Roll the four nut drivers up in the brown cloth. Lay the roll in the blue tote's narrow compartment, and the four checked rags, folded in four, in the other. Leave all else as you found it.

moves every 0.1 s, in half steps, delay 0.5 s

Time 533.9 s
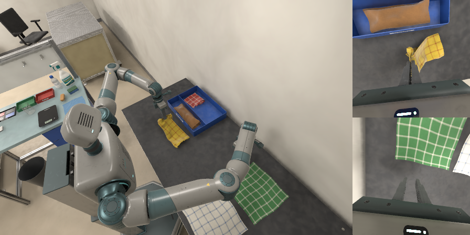C549 R563764386494600496418493443030e523686316 L443754467507599489551487415003e362673510

L468536551494500494500
L471536545494500494500
L478532535496500496500
L484522524496500499500
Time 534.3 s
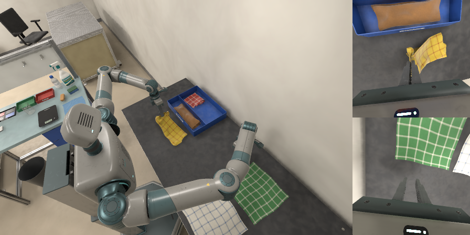C549 R563764386494600496418493443030e523686316 L437758478509598485550482415003e349675508

L490512513
hold
L497500500
hold
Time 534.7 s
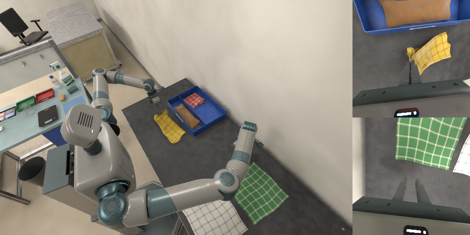C549 R563764386494600496418493443030e523686316 L432765486512597481550477416003e342676505

hold
hold
L500496497499500499500
L500496494
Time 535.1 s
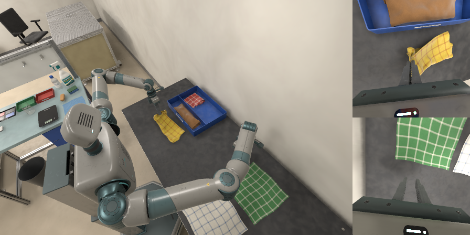C549 R563764386494600496418493443030e523686316 L431767488512597480550477416003e341676505

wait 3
L500498497
hold
hold
L504496490503500500500
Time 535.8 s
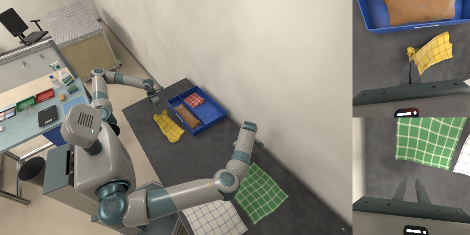C549 R563764386494600496418493443030e523686316 L431766487513597479550476417003e341676505

L509494480506500503500
L517492466511500506500
L525492456514500509500
L532492447514500509500
L535494444514502509500
L536494440511502506500e592496519
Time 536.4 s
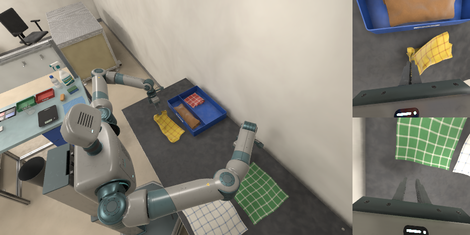C549 R563764386494600496418493443030e523686316 L432766486512597480550477416003e342676505

L537496441510500504500e593494515
L539496440508500503500e592490514
L537498438506500503500
L539498440506500503500
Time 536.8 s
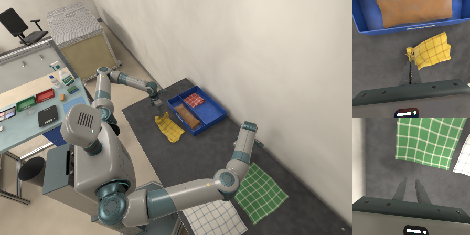C549 R563764386494600496418493443030e523686316 L437765479507599488551486415003e353676509

L540498438
L540498438504500501500
L540498438504500501500
L539498440504500501500
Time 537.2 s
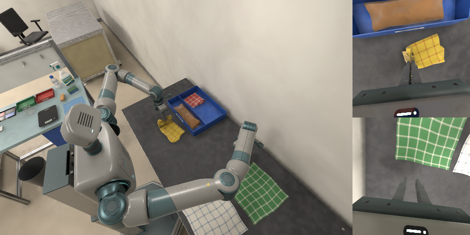C549 R563764386494600496418493443030e523685316 L444765469504600494551493414003e368675511

L540498438503500503500
L539498437503500503500
L539498437e601498477
L536498437504502501500
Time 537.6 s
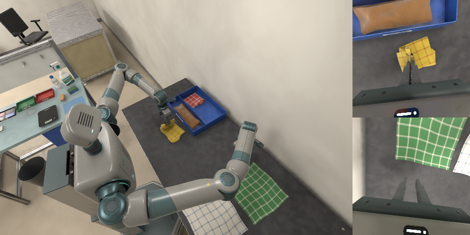C549 R563764386494600496418493443030e523685316 L452765457503600497551496414003e384675511

L536496437504502501500
L535496435504500501500
L535496435504500501500
L535498435504500501500
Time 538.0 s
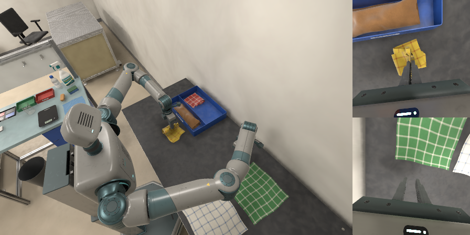C549 R563764386494600496418493443030e523685316 L458765448501600498551498414003e401676509

L533496437504500501500
L535496435504500501500e590500452
L535494435504500501500e585494453
Re497504506 L535494435504500501500
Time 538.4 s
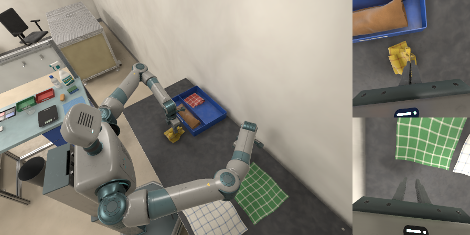C549 R563764386494600496418493443030e523685316 L464765438500600500551500414003e417676504

L532494438503500503500
L522494456
L509498477501500501500
hold
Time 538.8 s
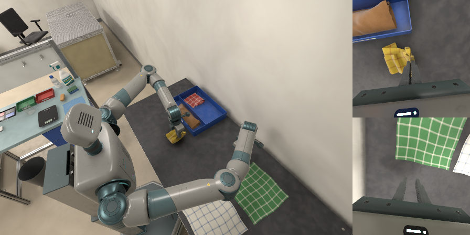C549 R563764386495600496418493443030e523685316 L471765427499600503551503414003e432676497

L499498499
hold
hold
L512498478503500500500
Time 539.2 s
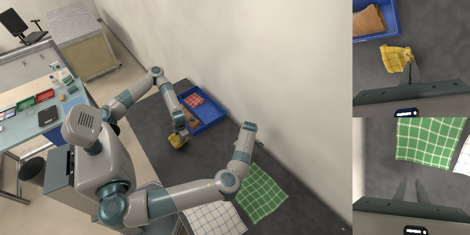C549 R563764386494600496418493443030e523685316 L475764419497600505551505414003e442675490

L523496458504500501500
L532496441506500503500
L535496435
L532498438506500503500
